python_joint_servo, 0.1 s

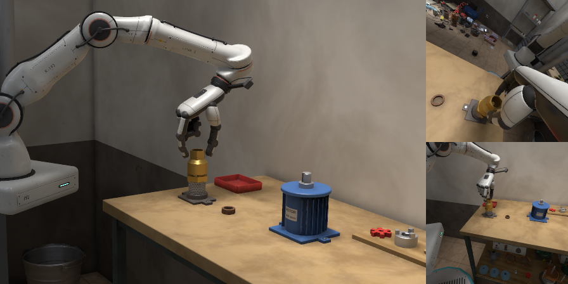R joints -39 43 65 -59 138 117, 515 312 148, 0 1 -100, -66 -75 -1, 31, tips 21 30 176, 21 102 178, 10 62 94, -14 59 82, -31 58 74. Torso joints 498. Base. Camera 1475 -1476 585, -44 87 -20, 89 46 2
arm.servo_j([-0.677, 0.752, 1.129, -1.026, 2.415, 2.048])
arm.gripper.move(0.031)
arm.move_thumb(0.021, 0.030, 0.176)
arm.move_index(0.021, 0.102, 0.178)
arm.move_middle(0.010, 0.062, 0.094)
arm.move_ring(-0.014, 0.059, 0.082)
arm.move_little(-0.031, 0.058, 0.074)
torso.move(0.498)
base.move(0.000, 0.000, 0.000)

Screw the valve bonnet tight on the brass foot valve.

arm.servo_j([-0.758, 0.662, 1.279, -1.093, 2.197, 1.873])
arm.gripper.move(0.035)
arm.move_thumb(0.021, 0.027, 0.176)
arm.move_index(0.021, 0.104, 0.178)
arm.move_middle(0.009, 0.062, 0.103)
arm.move_ring(-0.014, 0.058, 0.087)
arm.move_little(-0.029, 0.055, 0.080)
